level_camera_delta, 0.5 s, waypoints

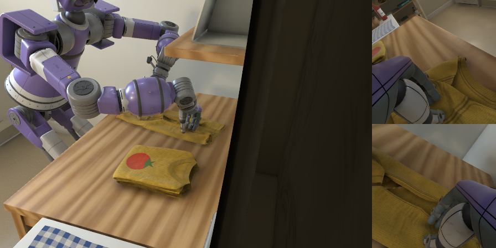R 17 565 980, -10 99 5, 44 0 90, 17, tips 15 31 124, 21 63 125, 4 63 125, -13 63 122. L -143 562 1137, -10 99 5, 44 0 90, 17, tips 15 -31 125, 21 -63 125, 4 -63 126, -13 -63 121. Base. Camera 592, 2 49 87, 100 -3 0

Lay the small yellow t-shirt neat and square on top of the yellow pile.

R500503500500500499499t500500500i500501500m500500500r500499500 L500503500500499500502t500501499i500499500m500501499r500500500 B500501500
